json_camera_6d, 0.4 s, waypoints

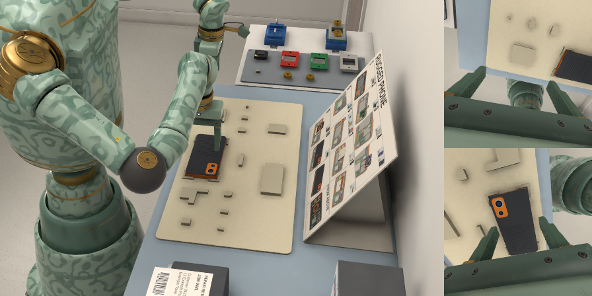R -53 -11 1386, 1 78 62, -99 -9 13, 72. L -27 -194 1530, 0 79 62, -15 61 -78, 110. Base. Camera 924, 0 -78 -62
{"right": {"position": [-0.053, -0.011, 1.386], "rotation": [-0.157, 0.614, -0.774, -0.988, -0.091, 0.128], "gripper": 0.072}, "left": {"position": [-0.027, -0.194, 1.530], "rotation": [0.989, 0.092, -0.116, -0.148, 0.611, -0.778], "gripper": 0.110}, "base": [0.000, 0.000, 0.000]}

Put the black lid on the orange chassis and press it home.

{"right": {"position": [-0.089, 0.002, 1.291], "rotation": [-0.148, 0.611, -0.778, -0.989, -0.092, 0.117], "gripper": 0.110}, "left": {"position": [-0.027, -0.194, 1.530], "rotation": [0.989, 0.092, -0.115, -0.148, 0.612, -0.777], "gripper": 0.110}, "base": [0.000, 0.000, 0.000]}
